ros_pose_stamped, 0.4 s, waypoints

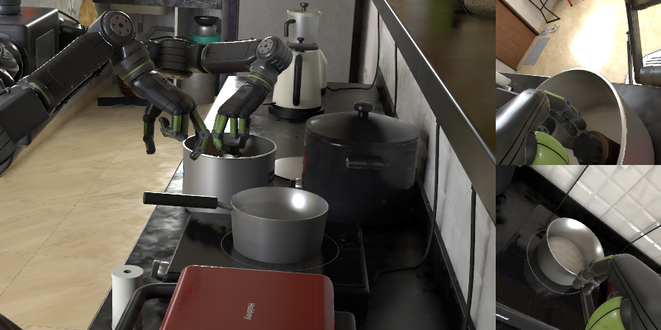R 396 -325 226, 0 0 -100, 98 -19 0, 63, tips 15 8 124, 23 86 126, 6 86 125, -10 40 66, -21 39 59. L 495 63 126, 0 0 -100, 72 70 0, 40, tips 15 -19 124, 23 -75 125, 7 -75 126, -10 -40 66, -22 -39 60. Base. Camera 514 -1697 635, 1 95 -30, 100 0 4
right_pose: {position: {x: 0.3963, y: -0.3251, z: 0.2265}, orientation: {x: 0.771, y: 0.637, z: 0.001, w: 0.002}}
right_gripper: {position: 0.0634}
right_thumb: {thumb_x: 0.0152, thumb_y: 0.0078, thumb_z: 0.1245}
right_index: {index_x: 0.0234, index_y: 0.0859, index_z: 0.1257}
right_middle: {middle_x: 0.0061, middle_y: 0.0864, middle_z: 0.1251}
right_ring: {ring_x: -0.0097, ring_y: 0.0400, ring_z: 0.0660}
right_little: {little_x: -0.0212, little_y: 0.0391, little_z: 0.0593}
left_pose: {position: {x: 0.4948, y: 0.0627, z: 0.1258}, orientation: {x: 0.388, y: 0.922, z: -0.001, w: 0.002}}
left_gripper: {position: 0.0403}
left_thumb: {thumb_x: 0.0145, thumb_y: -0.0194, thumb_z: 0.1242}
left_index: {index_x: 0.0234, index_y: -0.0747, index_z: 0.1252}
left_middle: {middle_x: 0.0065, middle_y: -0.0748, middle_z: 0.1257}
left_ring: {ring_x: -0.0100, ring_y: -0.0400, ring_z: 0.0664}
left_little: {little_x: -0.0215, little_y: -0.0390, little_z: 0.0601}
base: {forward: 0.0000, left: 0.0000, turn_left: 0.000}

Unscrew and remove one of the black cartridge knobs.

right_pose: {position: {x: 0.3961, y: -0.3249, z: 0.2266}, orientation: {x: 0.771, y: 0.637, z: 0.001, w: 0.003}}
right_gripper: {position: 0.0637}
right_thumb: {thumb_x: 0.0154, thumb_y: 0.0075, thumb_z: 0.1245}
right_index: {index_x: 0.0234, index_y: 0.0861, index_z: 0.1257}
right_middle: {middle_x: 0.0060, middle_y: 0.0866, middle_z: 0.1251}
right_ring: {ring_x: -0.0098, ring_y: 0.0400, ring_z: 0.0665}
right_little: {little_x: -0.0206, little_y: 0.0387, little_z: 0.0594}
left_pose: {position: {x: 0.4947, y: 0.0631, z: 0.1229}, orientation: {x: 0.387, y: 0.922, z: 0.001, w: 0.003}}
left_gripper: {position: 0.0349}
left_thumb: {thumb_x: 0.0145, thumb_y: -0.0251, thumb_z: 0.1242}
left_index: {index_x: 0.0234, index_y: -0.0693, index_z: 0.1251}
left_middle: {middle_x: 0.0065, middle_y: -0.0687, middle_z: 0.1256}
left_ring: {ring_x: -0.0100, ring_y: -0.0400, ring_z: 0.0665}
left_little: {little_x: -0.0213, little_y: -0.0390, little_z: 0.0602}
base: {forward: -0.0002, left: 0.0001, turn_left: 0.000}
